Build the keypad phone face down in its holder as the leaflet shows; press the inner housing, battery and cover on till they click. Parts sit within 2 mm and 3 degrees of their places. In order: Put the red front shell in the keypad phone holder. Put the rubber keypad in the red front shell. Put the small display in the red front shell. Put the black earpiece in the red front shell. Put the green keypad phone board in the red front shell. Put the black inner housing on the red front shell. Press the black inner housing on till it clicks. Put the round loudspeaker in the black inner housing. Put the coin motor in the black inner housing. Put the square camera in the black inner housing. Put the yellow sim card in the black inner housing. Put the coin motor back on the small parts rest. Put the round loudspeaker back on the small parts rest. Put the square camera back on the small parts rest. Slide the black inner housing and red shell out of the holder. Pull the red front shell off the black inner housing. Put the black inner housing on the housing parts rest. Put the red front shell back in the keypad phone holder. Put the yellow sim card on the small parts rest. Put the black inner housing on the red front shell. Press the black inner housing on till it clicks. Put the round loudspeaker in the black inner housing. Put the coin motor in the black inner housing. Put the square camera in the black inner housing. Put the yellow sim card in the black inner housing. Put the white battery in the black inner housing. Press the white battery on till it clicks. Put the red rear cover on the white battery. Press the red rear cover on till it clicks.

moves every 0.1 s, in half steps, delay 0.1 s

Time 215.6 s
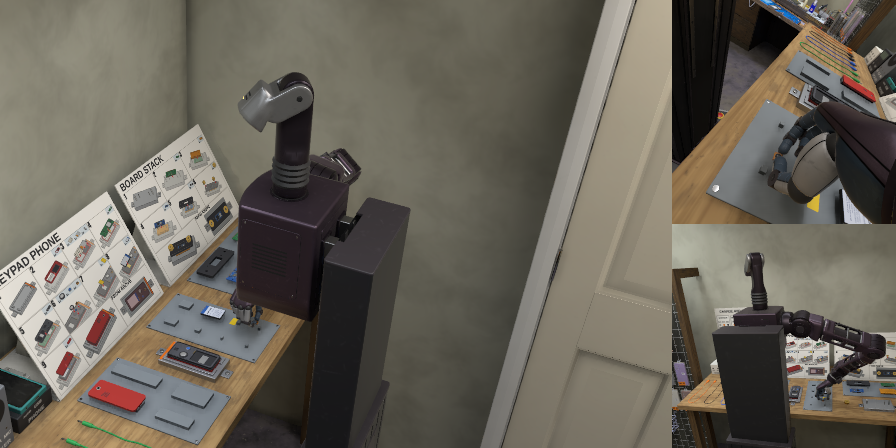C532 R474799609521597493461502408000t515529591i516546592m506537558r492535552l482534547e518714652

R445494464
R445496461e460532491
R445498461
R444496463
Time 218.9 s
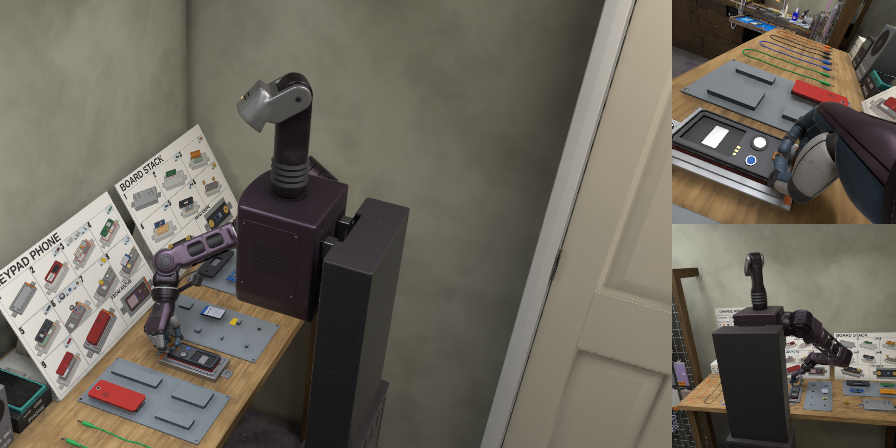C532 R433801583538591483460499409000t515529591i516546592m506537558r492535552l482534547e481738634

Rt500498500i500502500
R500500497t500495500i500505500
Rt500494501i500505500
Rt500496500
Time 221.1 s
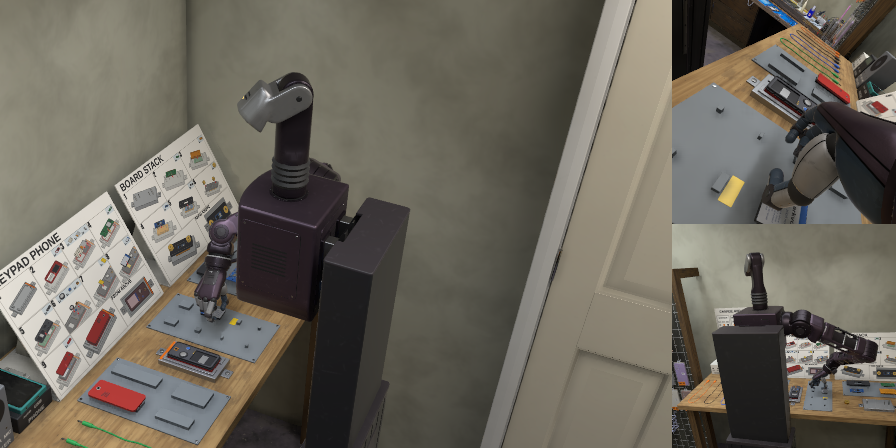C532 R456797613514599494466499406020t513517591i514562591m505537562r492534555l482533550e508721650

R524520530506498509500
R510514513
hold
R499500499500500500500
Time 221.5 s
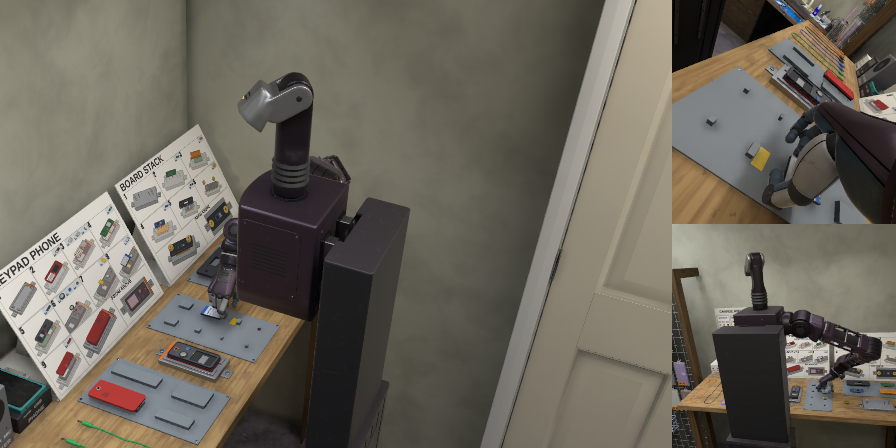C532 R460800619508600497467500405020t513517591i514562591m505537562r492534555l482533550e513717652

R500500497
R500500497
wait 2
R497500497
hold
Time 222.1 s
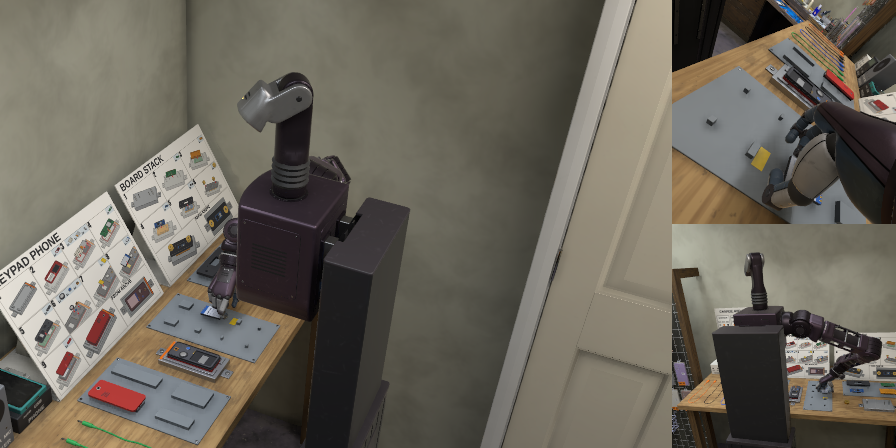C532 R460800619508600497467500405020t513517591i514562591m505537562r492534555l482533550e513717652

R497498497
hold
hold
hold
R509510497
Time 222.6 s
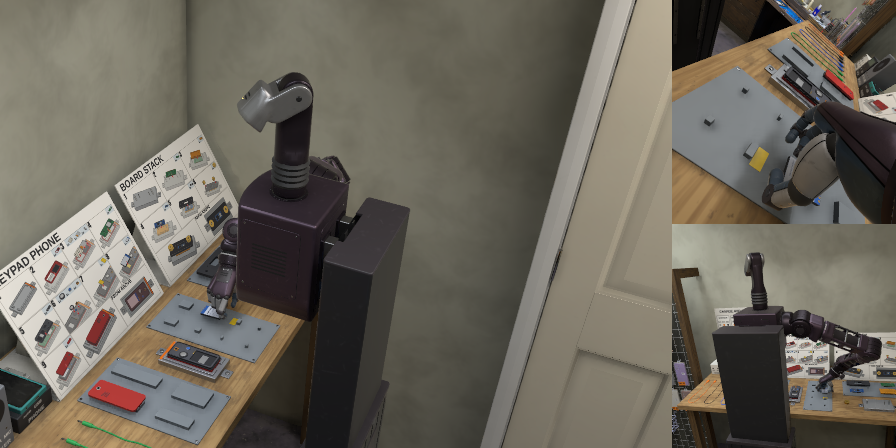C532 R459800619508600497467500405020t513517591i514562591m505537562r492534555l482533550e513717652

R517520494
R516526493
R509526494500502500500
R503520497
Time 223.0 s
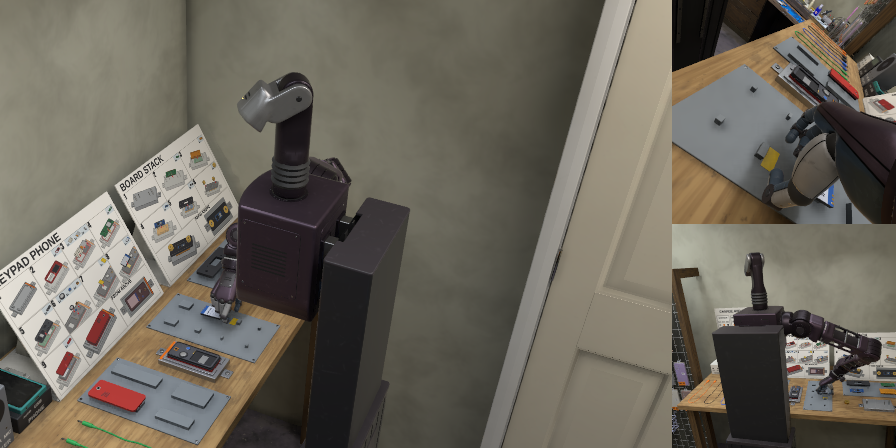C532 R462804618508600497467499406020t513517591i514562591m505537562r492534555l482533550e514719650

R500514497500500500500
R500508497
hold
hold
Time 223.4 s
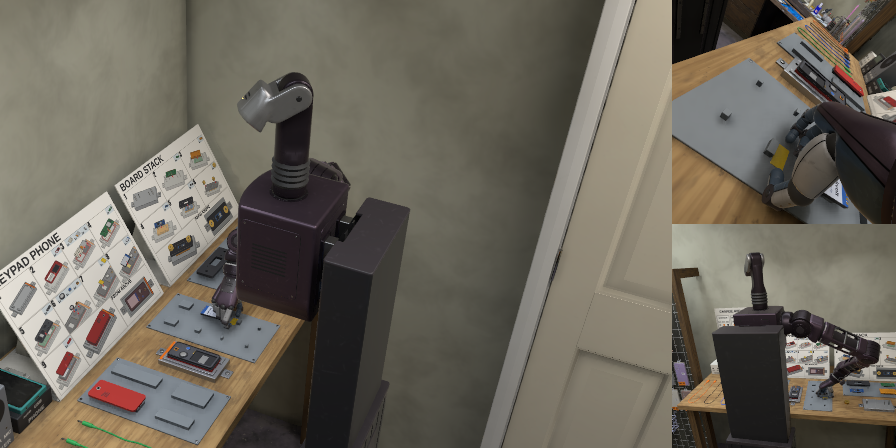C532 R463806618508600496467499406020t513517590i514562591m505537562r492534555l482533550e513721650

Rt501505500i500495500
hold
Ri500495500
Ri500495500
hold
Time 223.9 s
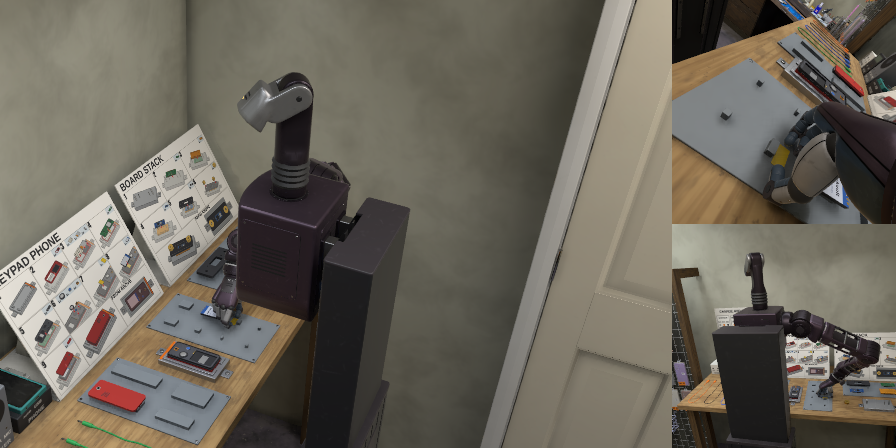C532 R463807618508600496467499406014t514520590i514558591m505537562r492534555l482533550e513721650

Rt500498500i501495500
Rt500497500i501495500
R500502500t500501500i500499500
Rt500503499i500500499m500500498r500500498l500500498
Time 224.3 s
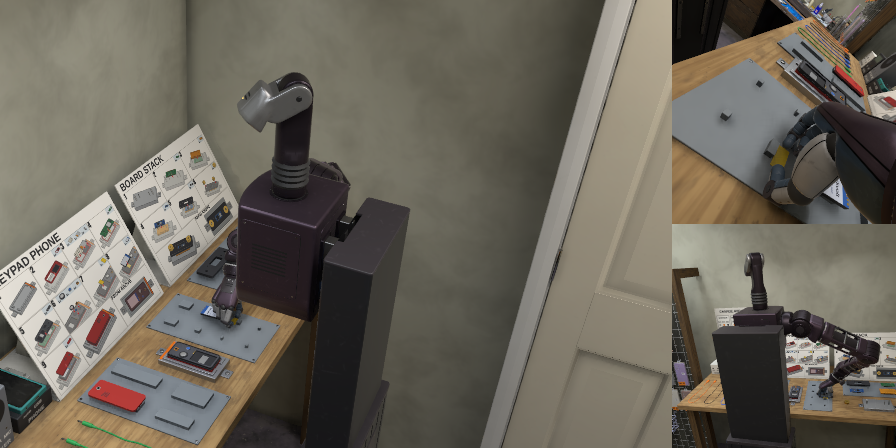C532 R463807618508600496467499406013t514519590i515553592m505537562r492534555l482533550e513721650

Ri500499499m500500497
Rt500503499r500500497l500500498
Rt500502500m500500497l500501498
hold
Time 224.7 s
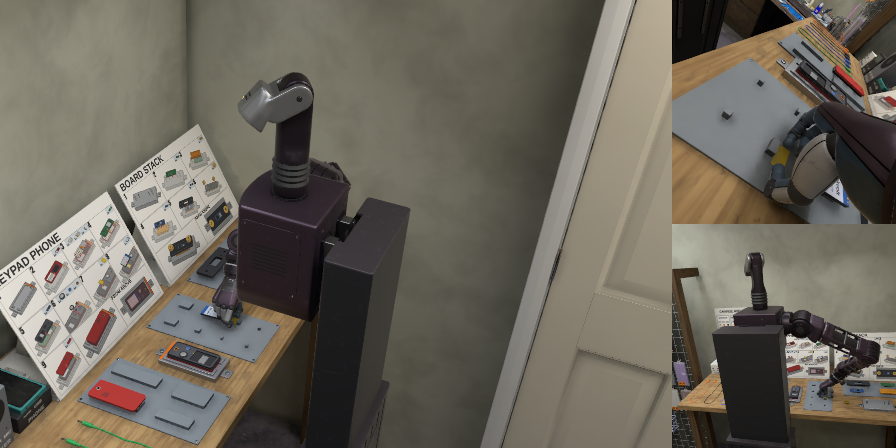C532 R463807618508600496467499406012t514521590i515555591m505537560r492534553l482533548e514721650

hold
R499492496
R497482494
R496472487
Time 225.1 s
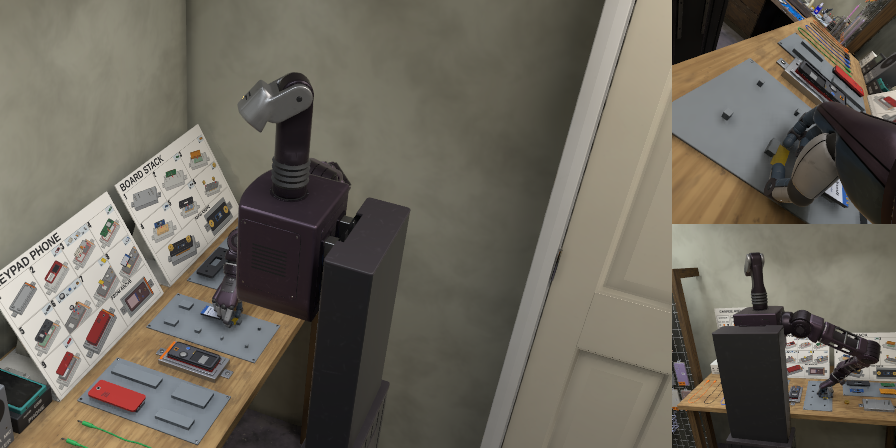C532 R463806618508600496467499406011t514522591i515555592m506537558r492534552l482534547e514720650

R492466474
R488470462
R483480449
R482488442
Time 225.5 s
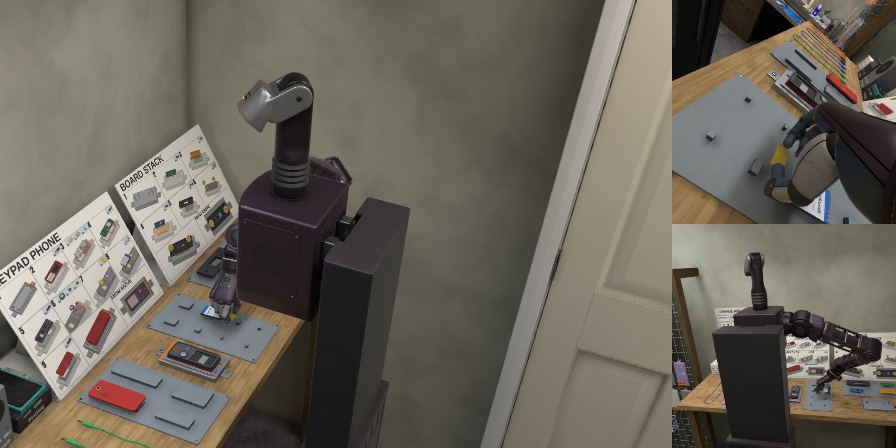C532 R461799612508600497467500406011t514522591i515555592m506537558r492534552l482534547e513718651

R483492443
R482496442
R483498440
R483498440
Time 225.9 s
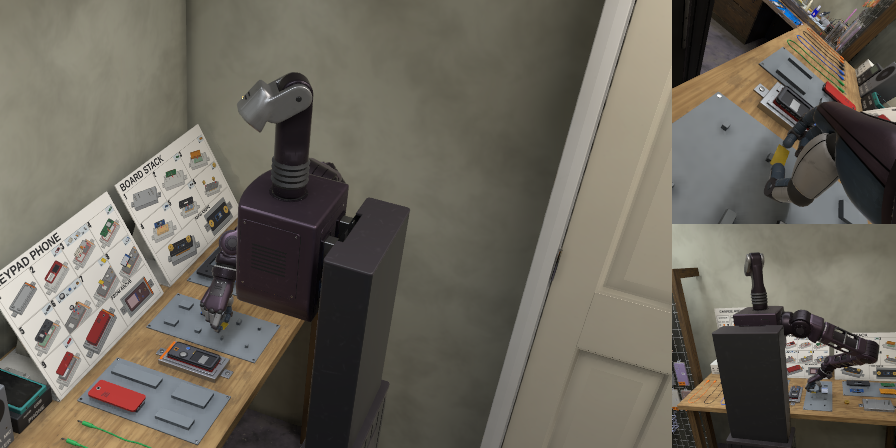C532 R457798602508600497467499406011t514522591i515555592m506537558r492534552l482534547e511722650

R482496442
R482496442
R483498443
R483498443
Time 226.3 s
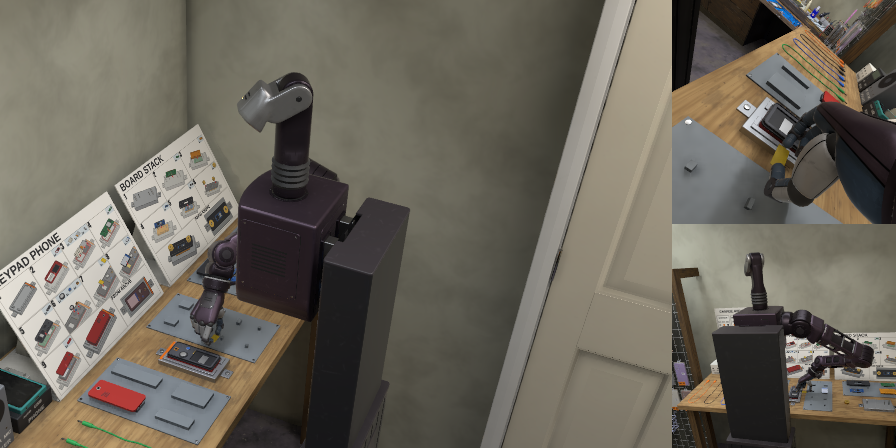C532 R453797588508600497467499406011t514522591i515555592m506537558r492534552l482534547e505730645

R483498446
R488502459
R493506473
R499506487
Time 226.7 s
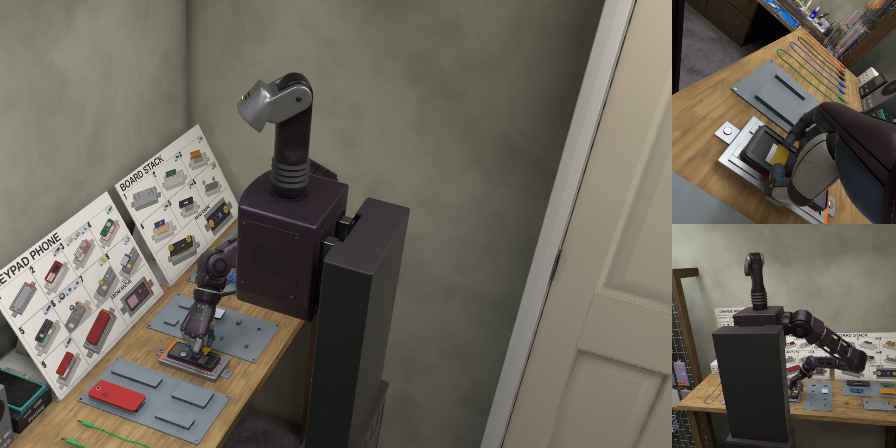C532 R450798578508600497467499406011t514522591i515555592m506537558r492534552l482534547e502735641

hold
hold
R499500499
hold
R497506497503500497500
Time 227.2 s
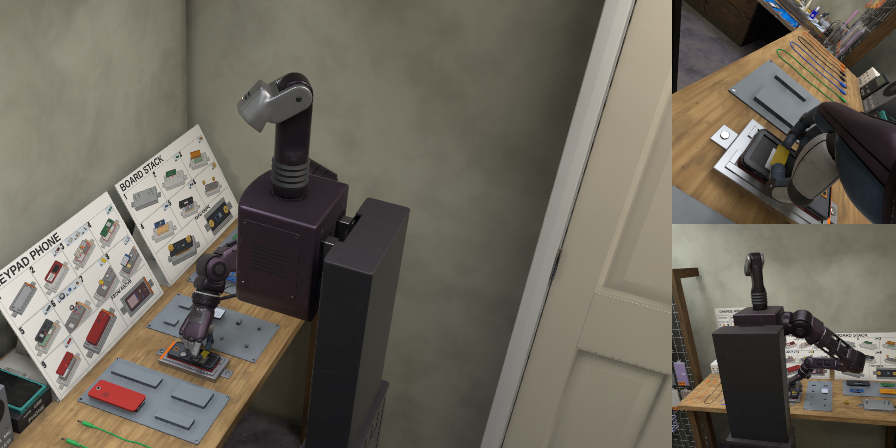C532 R450798577508600496467499406011t514522591i515555592m506537558r492534552l482534547e502736640

R497512494503500494500
hold
hold
R499500499
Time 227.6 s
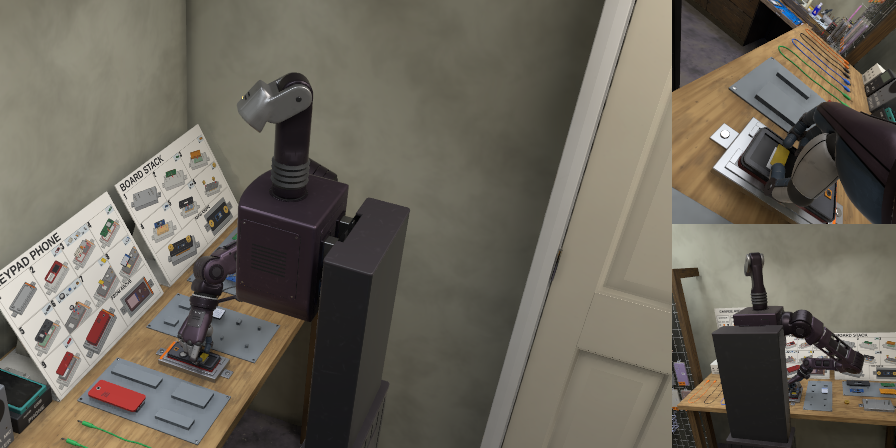C532 R450800577511599498467501406011t514522591i515555592m506537558r492534552l482534547e500737639

hold
Rt500501499r500500499
Ri500499500
Rt500499500i500501500r500500501
Rt500496500i500503500r500500501
Ri500504499
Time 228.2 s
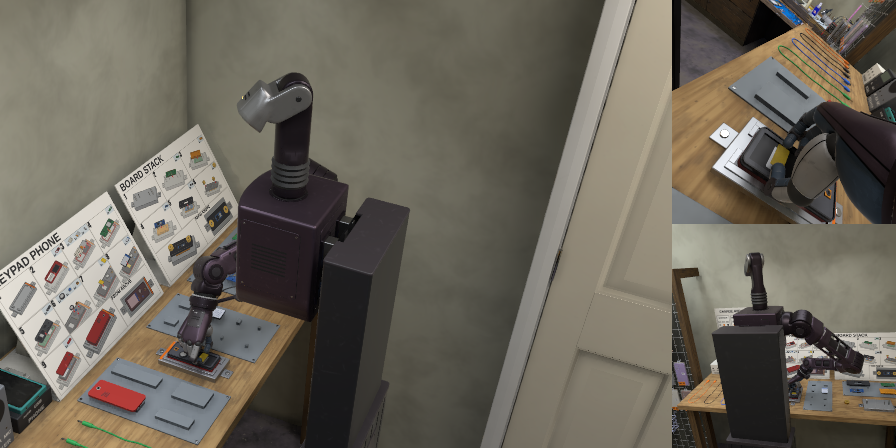C532 R450800577511599498467501406012t514521591i515555592m506537558r492534552l482534547e500737639

Rt500498500m500500502r500500501l500500501
Rm500500503r500500502
Rt500501500m500500504l500500501
Rr500500502l500500501
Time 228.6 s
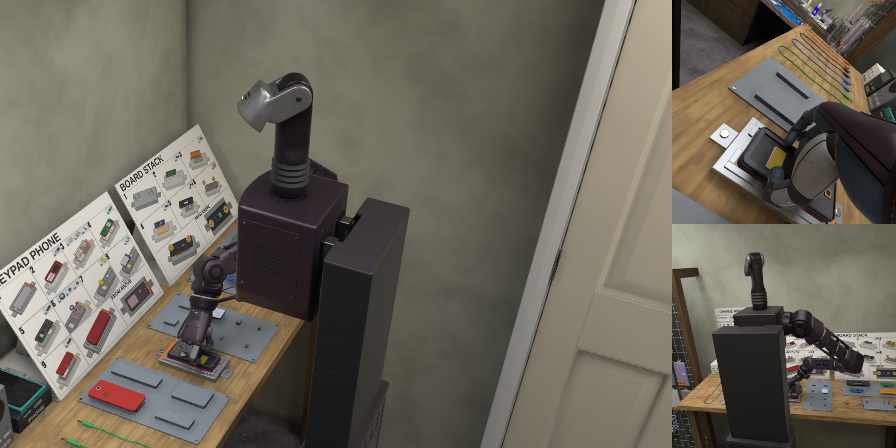C532 R450800577511599498467501406017t514518591i515559591m506537559r492534553l482534547e500737639

Rl500500501
Rl500500501
Rl500499502
hold
hold
R501500499
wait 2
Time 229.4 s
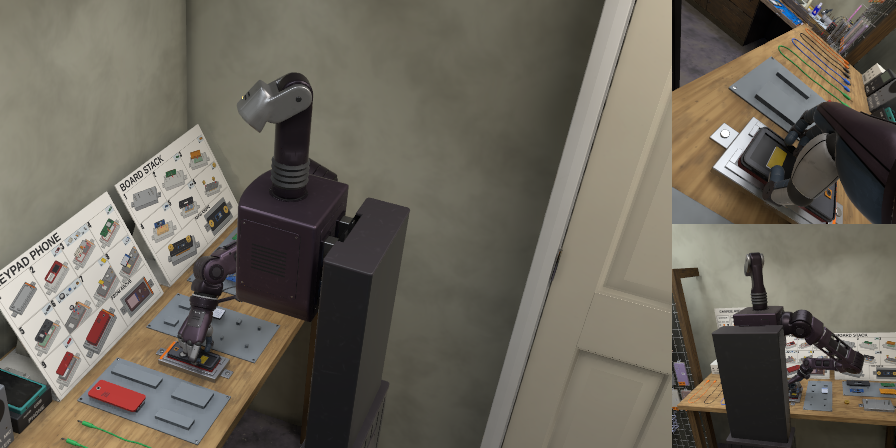C532 R450800577511599498467501406016t514519591i515559591m505537562r492534555l482533550e500737639

hold
R497488500
R493476501
R483472506
R477476505
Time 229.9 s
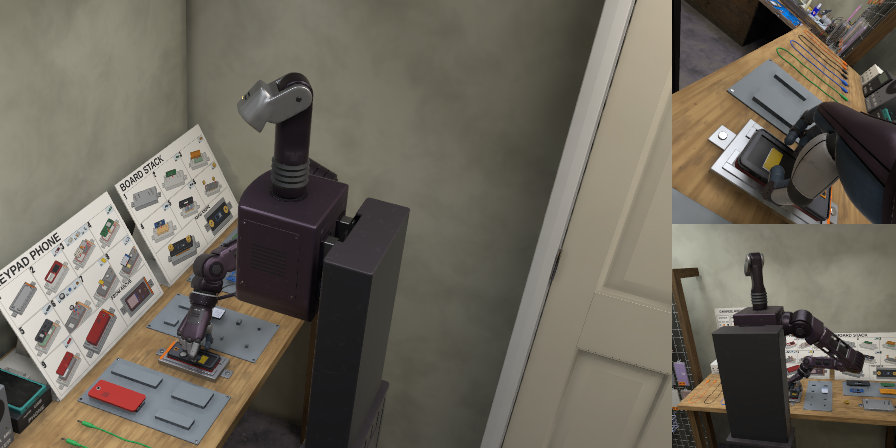C532 R450797577510599497467501406016t514519591i515559591m505537562r492534555l482533550e500736640

R483486503
hold
R499498499
hold
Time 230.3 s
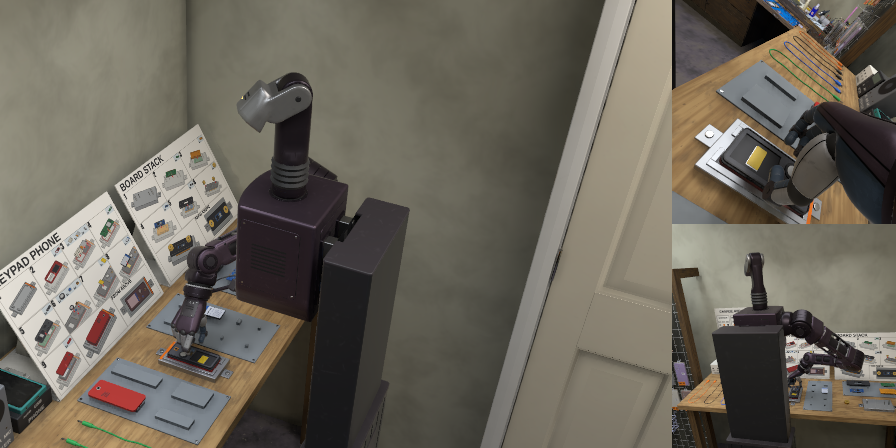C532 R446794578511599498467501406016t514519591i515559591m505537562r492534555l482533550e498735641

Ri499501501
Rt511506502i499508504m499500505r500500502
Rt531521500i500526507m498509527r499499513l500500505
Rt539537490i504546499m498544543r497520540l498505523
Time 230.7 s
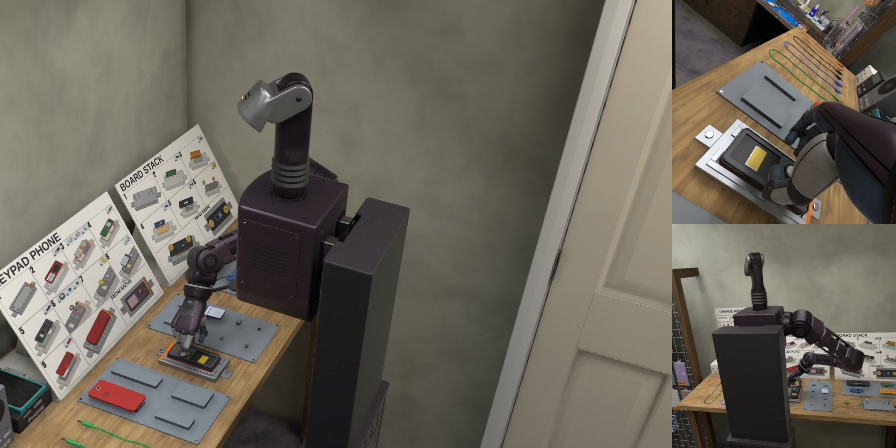C532 R446794578511599498467501406016t521522592i513565594m505536566r492534557l482532550e498735641

Rt529548478i506545490m498581524r494564539l490535536
Rt504549471i507532484m500580494r494582514l482564518
Rt495533478i505513491r496566485l487562497
Rt489517489i503505495m501509493r500523488l496532489
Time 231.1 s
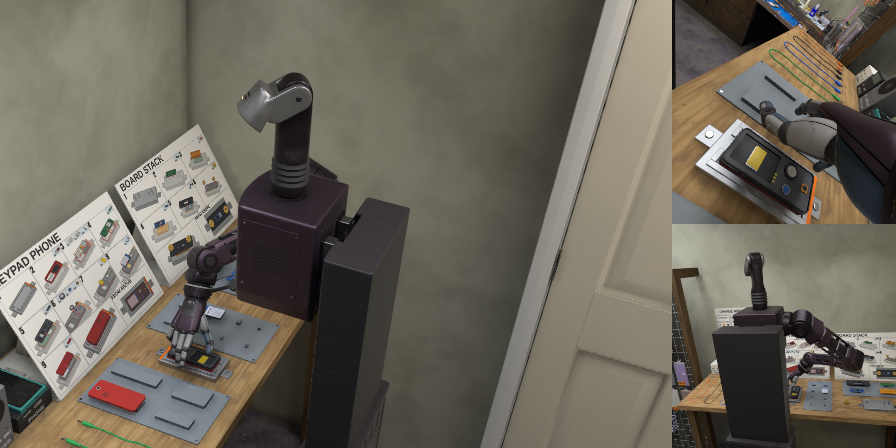C532 R446794578511599498467501406029t559570573i519614588m503611600r486591601l469565588e498735641

Rt493503501i502499502m500493506r500504496l501508494
Rt494495509i502490509m500459517r501480512l501496503
Rt491488513i502483513m501422497r504436508l506465511
Rt485484513i502482513m501424462r506419475l513437493
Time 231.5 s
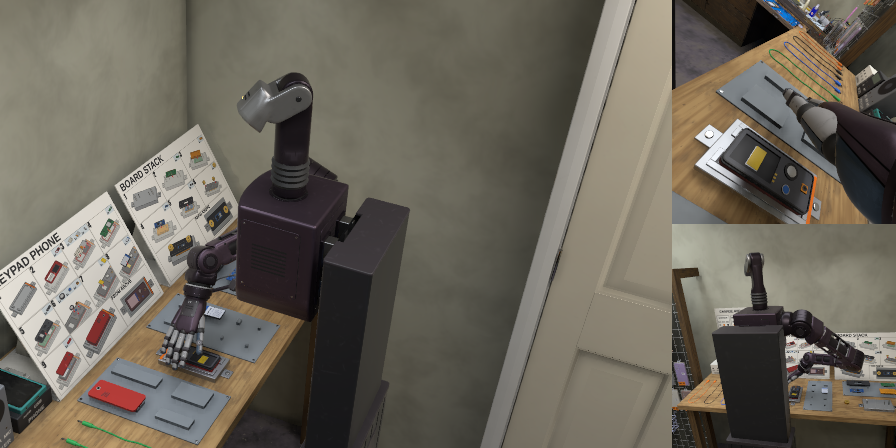C532 R446794578511599498467501406008t546583569i523612590m504596605r486603596l467595579e498735641

Rt483486509i501488507m500455452r505443452l513443467
Rt488491504i501493504r502480459l514473461
Rt495497500i500493503m500499490l504497477
Rt498498499m500500494r500500495l501500492
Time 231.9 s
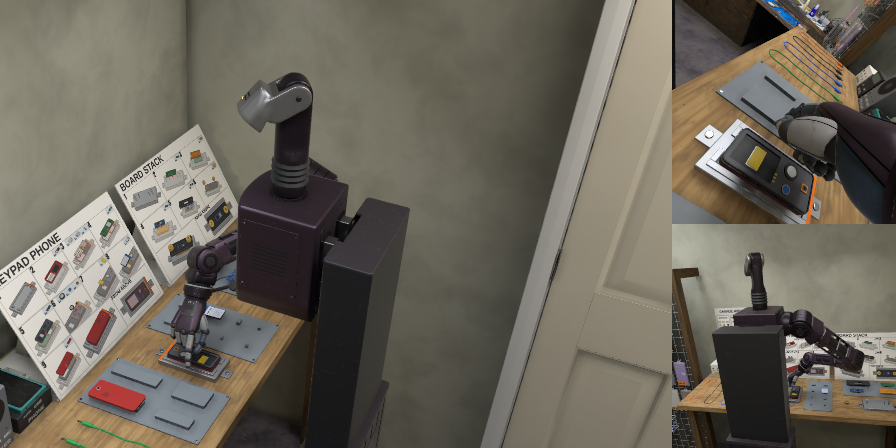C532 R446794578510599498467501406000t529568580i525597600m504533560r492531557l482531555e498735641

R501502501t500498500m500501495r500501496l500500497
R508506517491500506500l500500498
R518512535483500514500t500499501
R524520547477500520500r500500499
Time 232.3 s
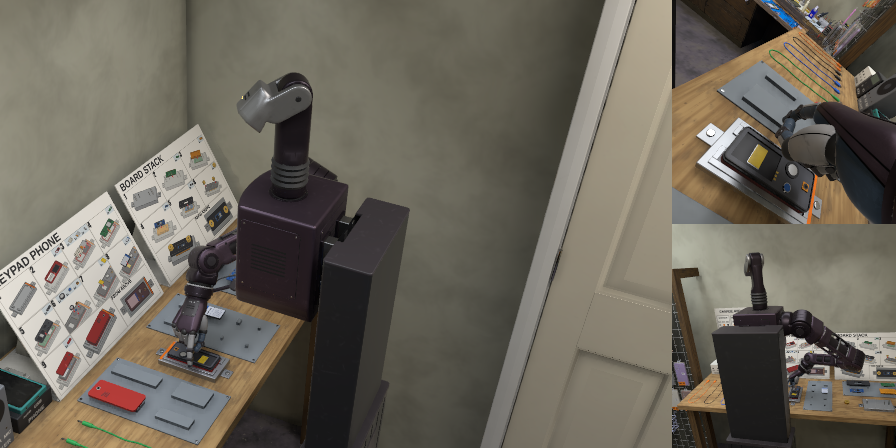C532 R447795581508599493467496406000t528566579i524592602m504534554r492532550l482532546e503732643

R525526551474502520500
R518530541479502518500
R511532526484502515500
R504526510490502510500
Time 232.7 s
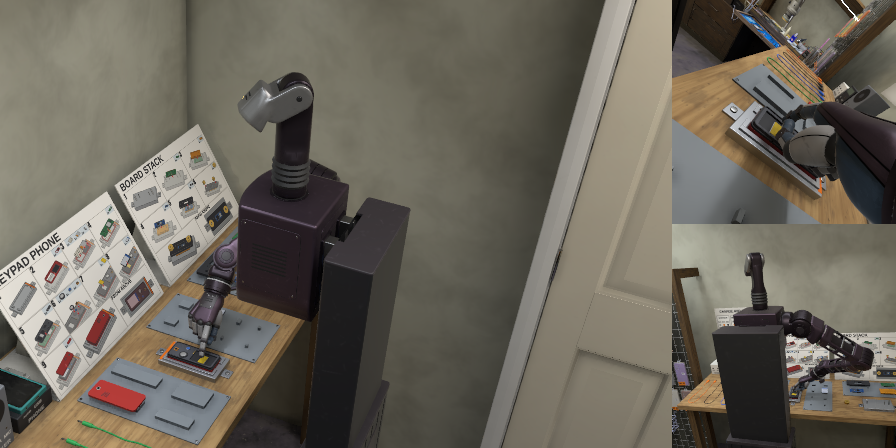C532 R451800590495597478468478408000t528565580i524592602m504534553r492532549l481532546e510729645

R501520501
R500512497
hold
hold
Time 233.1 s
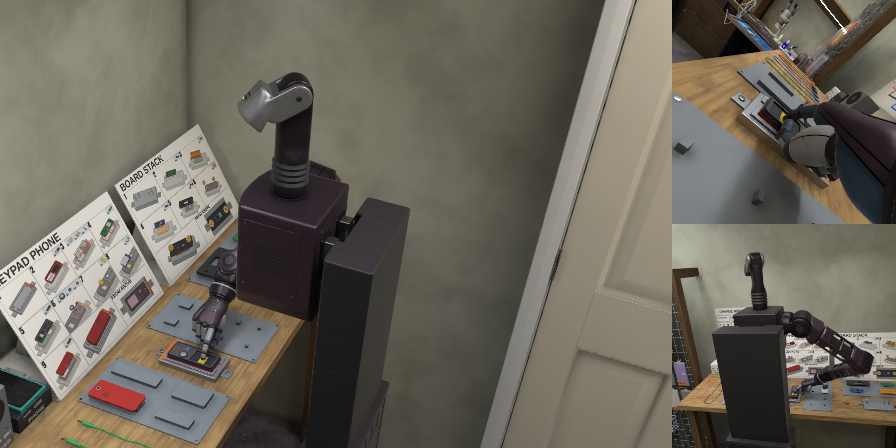C532 R452804591490596473468471410000t528565580i525594601m504534553r492532549l481532546e512732643

R500502497
Ri499497502
hold
R501502499i499496502
R501502501
R501502501i500495501
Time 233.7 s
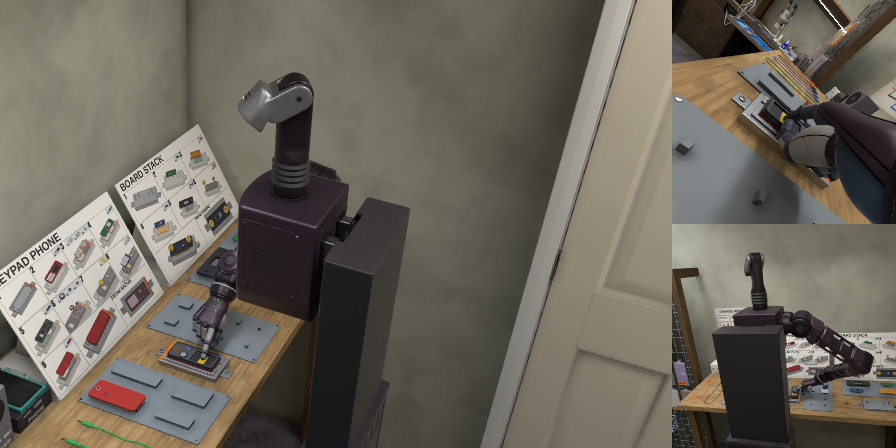C532 R452804591490596473468471410000t528565580i524595602m504534553r492532549l481532546e512732643

R503502503
R503502503
R503500503
Ri500496502
